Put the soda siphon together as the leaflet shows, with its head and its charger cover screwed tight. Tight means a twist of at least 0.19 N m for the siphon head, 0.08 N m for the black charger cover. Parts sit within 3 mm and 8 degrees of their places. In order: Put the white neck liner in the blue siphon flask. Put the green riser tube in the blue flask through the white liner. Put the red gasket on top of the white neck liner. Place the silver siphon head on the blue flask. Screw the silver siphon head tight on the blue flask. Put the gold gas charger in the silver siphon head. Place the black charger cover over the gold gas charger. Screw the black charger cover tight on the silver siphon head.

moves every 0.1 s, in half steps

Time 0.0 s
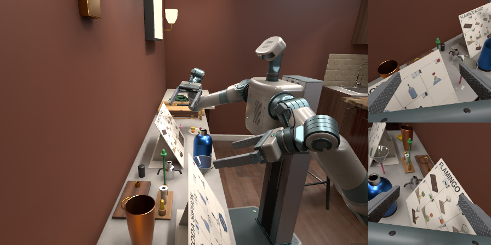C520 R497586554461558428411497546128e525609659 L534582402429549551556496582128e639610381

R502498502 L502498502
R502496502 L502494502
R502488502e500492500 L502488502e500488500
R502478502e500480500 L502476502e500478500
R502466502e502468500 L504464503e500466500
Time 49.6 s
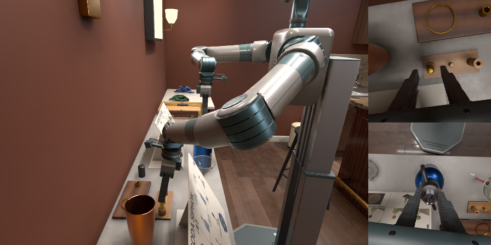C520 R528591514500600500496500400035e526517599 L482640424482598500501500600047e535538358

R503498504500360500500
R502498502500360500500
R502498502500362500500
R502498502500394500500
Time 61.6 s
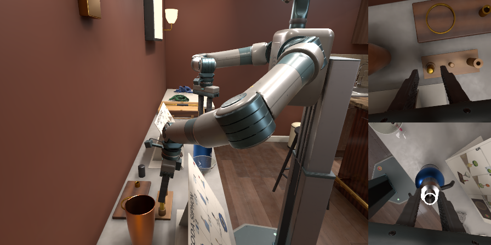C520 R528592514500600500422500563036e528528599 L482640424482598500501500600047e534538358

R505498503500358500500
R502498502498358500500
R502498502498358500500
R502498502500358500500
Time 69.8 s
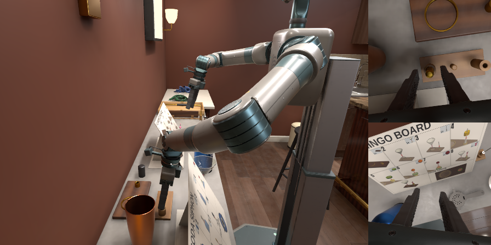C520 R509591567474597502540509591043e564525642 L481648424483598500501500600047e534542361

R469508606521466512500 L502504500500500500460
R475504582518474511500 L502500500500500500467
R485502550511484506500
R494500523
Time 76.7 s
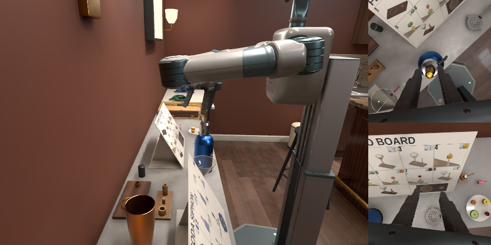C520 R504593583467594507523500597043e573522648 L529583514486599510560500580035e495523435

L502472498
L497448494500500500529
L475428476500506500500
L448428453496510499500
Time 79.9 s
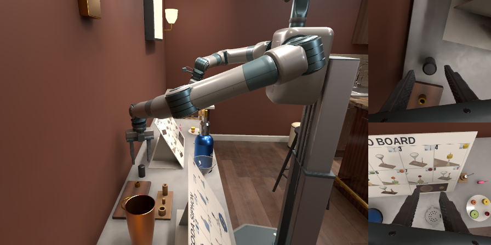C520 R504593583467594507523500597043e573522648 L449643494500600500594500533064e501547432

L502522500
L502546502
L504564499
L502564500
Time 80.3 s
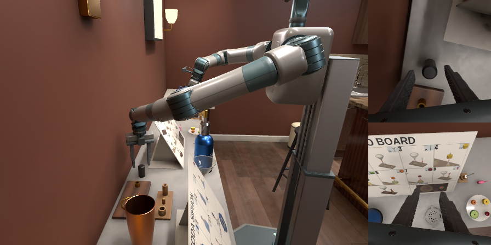C520 R504593583467594507523500597043e573522648 L449649494500600500594500533064e503551435

L502544498
L502522498
hold
hold
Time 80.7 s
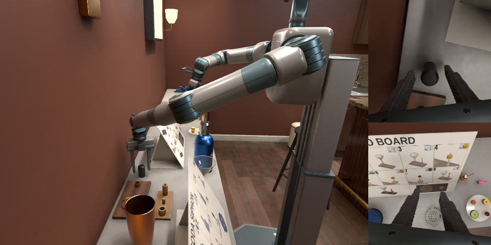C520 R504593583467594507523500597043e573522648 L449655494500600500594500533064e504554437

hold
L502496498500500500460
L502496498500500500460
L502496500500500500460
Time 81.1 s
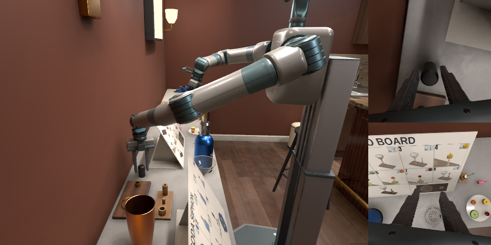C520 R504593583467594507523500597043e573522648 L449655494500600500594500533034e504554437

L502498500500500500466
hold
hold
hold
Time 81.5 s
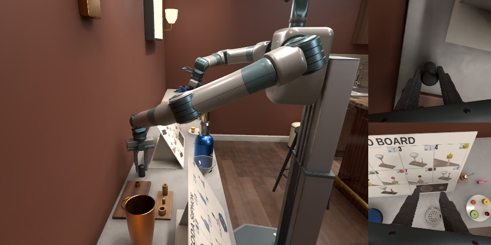C520 R504593583467594507523500597043e573522648 L449655495500600500594500533034e504554438

L504470497
L507440497500498500500
L513404493500492500500
L523382494500488500500
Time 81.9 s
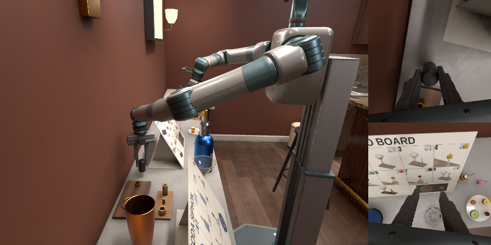C520 R504593583467594507523501597043e573522648 L450645494499600500594501535034e502550433

L529368492500484500500
L538366495500482498500
L547368499500478498500
L558374505500472498500
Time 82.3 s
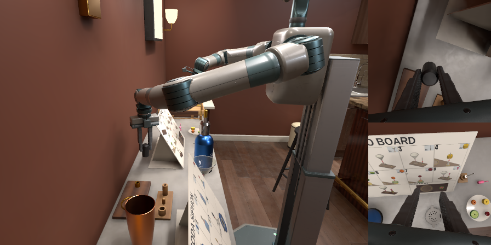C520 R504593583467594507523500597043e573522648 L456623494499600500589501546034e499539423

L572380513500458498500
L583390521502444498500
L594400525502434498500
L601408529500430498500
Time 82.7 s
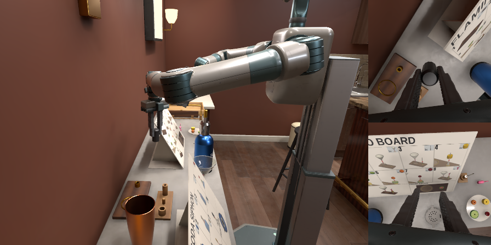C520 R504593583467594507523500597043e573522648 L470605498499600501570501572034e498531417

L608414532499430496500
L608414534499430496500
L610416534500430498500e490470524
L608416534500430498500
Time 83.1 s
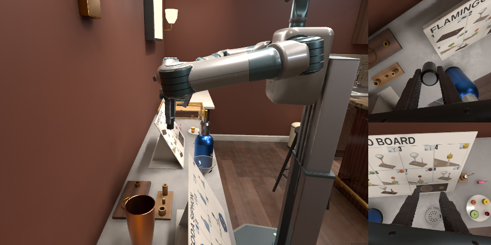C520 R504593583467594507523500597043e573522648 L488590504499600500535500594034e497527419

L610416534500430498500
L610416534500430498500
L610416534500430498500
L608418534500430498500e489444559
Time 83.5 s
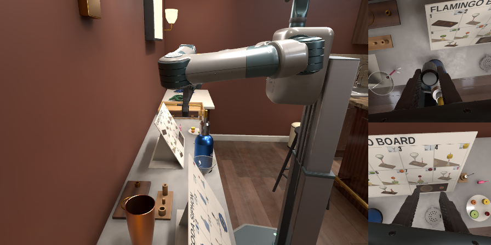C520 R504593583467594507523500597043e573522648 L506577510499600500495500600034e495521425

L609420538500430498500e490426565
Re498496500 L606428543500430498500e494424573
L594448545500436498500
L573470543502446498500
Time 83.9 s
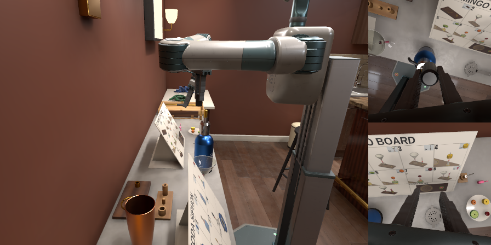C520 R504593583467594507523500597043e573522648 L522566518499600500457500590034e494509437

L544486530502466498500
L521494514
L509496502
hold
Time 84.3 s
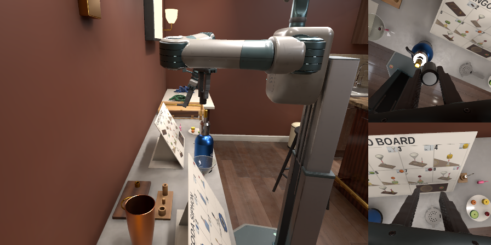C520 R504593583467594507523500597043e573522648 L526565521500600500448500585034e494508443

hold
hold
hold
L510508476
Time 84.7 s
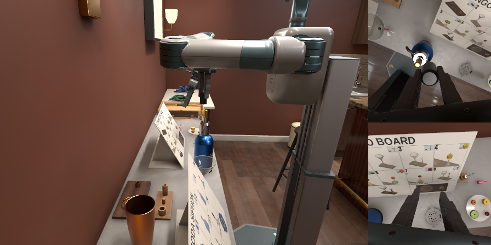C520 R504593583467594507523501597043e573522648 L526565521500600500448500585034e494508443

L518518456
L521532451
L517544460
L510554478
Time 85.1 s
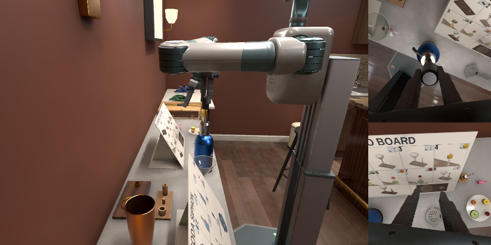C520 R504593583467594507523500597043e573522648 L529571514500600501448499585034e494511438

L506558491498500498500
L504548497
L502538498
L501530496
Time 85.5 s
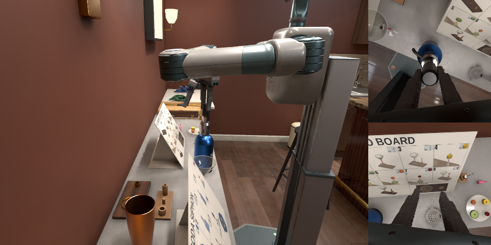C520 R504593583467594507523501597043e573522648 L529579514500600499448501585034e494518437

L501524496
L503516495
hold
hold
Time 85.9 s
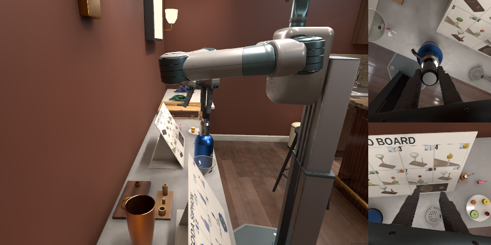C520 R504593583467594507523500597043e573522648 L529582514500600500448500585034e494520437

hold
hold
L502500498500544500500
L502502498500588500500
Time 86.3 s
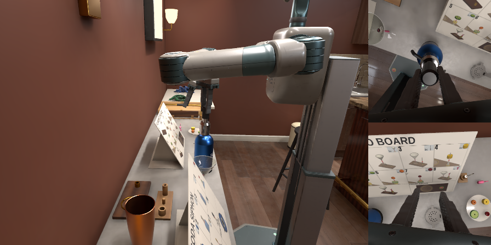C520 R504593583467594507523500597043e573522648 L529582514500600500459500591034e494520437

L502502498500622500500
L502502498500632500500e497488494
L502500498500636500500
L502500498500638500500
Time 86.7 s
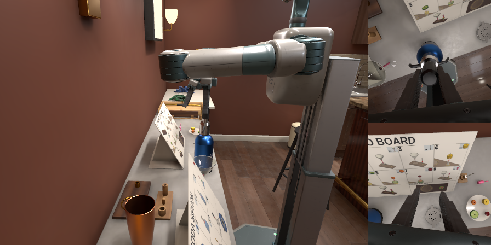C520 R504593583467594507523500597043e573522648 L529582514500600500533500594034e494518437

L502500498500638500500
L502500498500638500500
L502500498500636500500e500492498
L502500498500636500500
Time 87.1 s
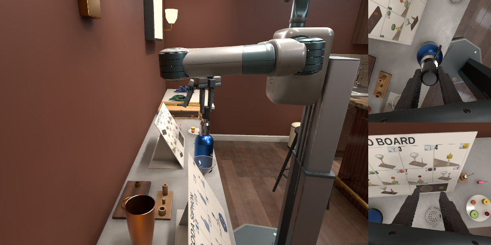C520 R504593583467594507523500597043e573522648 L529582514500600500591500541034e494517437

L502500498500636500500
L502500498500636500500e500490500
L502500498500636500500
L502500498500636500500
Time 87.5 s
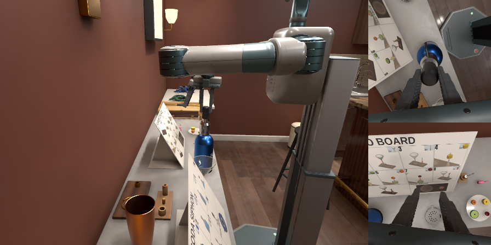C520 R504593583467594507523500597043e573522648 L529582514500600500596500472034e494515437

L502500498500636500500
L502500498500636500500
L502500498500636500500e500492500
L502500498500636500500
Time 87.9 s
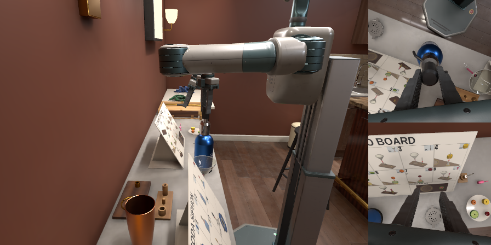C520 R504593583467594507523500597043e573522648 L529582514500600500538500407034e494513437

L502500498500638500500
L502500498500638500500
L502500498500636500500
L502500498500628500500e500490502
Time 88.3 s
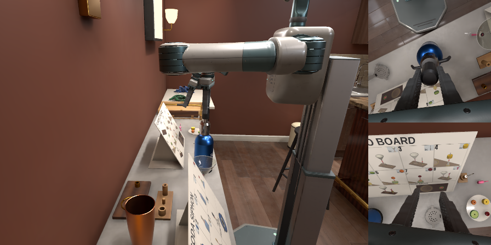C520 R504593583467594507523500597043e573522648 L529582514500600500469500405034e494512437

L502500498500592500500
L502500498500550500514
L502500498500518500512
hold
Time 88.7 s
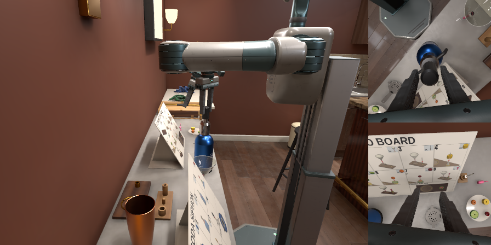C520 R504593583467594507523500597043e573522648 L529582514500600500433500425048e494511437

L502498498
L502498498500492500500
L502498498500456500500
L502498498500416500500
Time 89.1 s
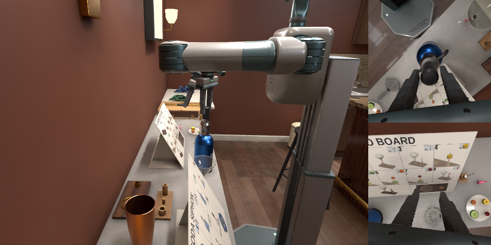C520 R504593583467594507523500597043e573522648 L529582514500600500439500421046e494511437

L502498498500386500500
L502498498500374500500
L504498497500370500500
L504498497500368500500e499502496
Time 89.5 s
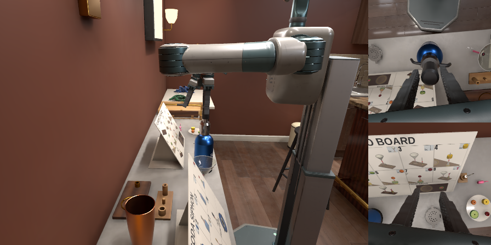C520 R504593583467594507523500597043e573522648 L529582514500600500514500401046e494513437

L504498497500368502500
L502498498500368502500
L502498498500368500500
L501500496500368500500
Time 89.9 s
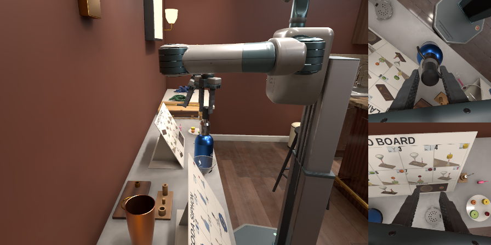C520 R504593583467594507523500597043e573522648 L529582514500600500580500439046e494513437

L501500496500368500500
L502500498500368500500
L504498497500368500500
L504498497500368500500
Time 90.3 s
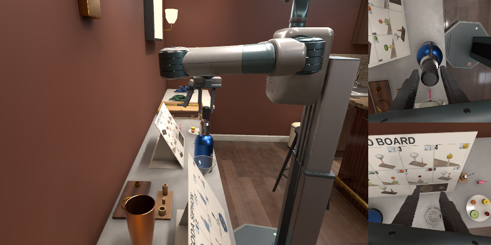C520 R504593583467594507523500597043e573522648 L529582514500600500599500513046e494516437

L502498498500368502500e499506496
L502498498500368502500
L502498498500368500500
L502498498500370500500
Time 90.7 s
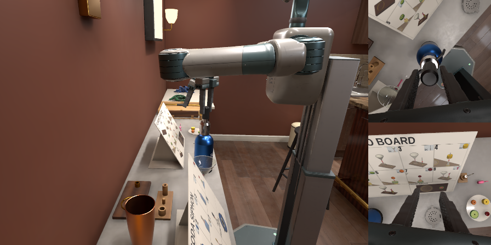C520 R504593583467594507523500597043e573522648 L529582514500600500562500579046e494517437

L502500498500370500500
L502500498500368500500
L502498498500368500500
L501498496500376502500e502508500
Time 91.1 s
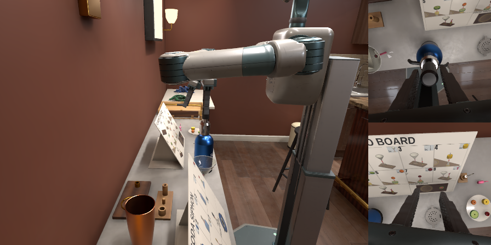C520 R504593583467594507523500597043e573522648 L529582514500600500498500600046e494520437

L502498498500412502500
L504498497500452500500
hold
L504498497500496500460
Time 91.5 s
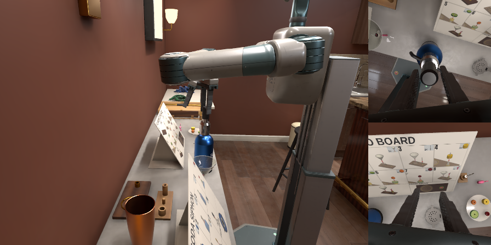C520 R504593583467594507523500597043e573522648 L529582514500600500460500592046e495520437

L502500498500500500460
L502500498500500500465
hold
L502500498500508500500
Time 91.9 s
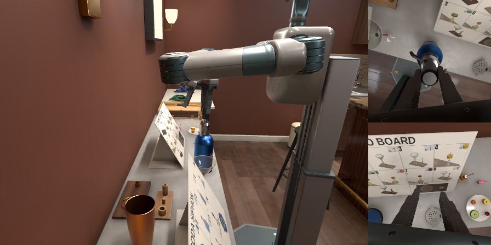C520 R504593583467594507523500597043e573522648 L529582514500600500460500592034e495520437

L502500498500548500500
L502500498500592500500
L502500498500624500500
L502500498500636500500e497486496
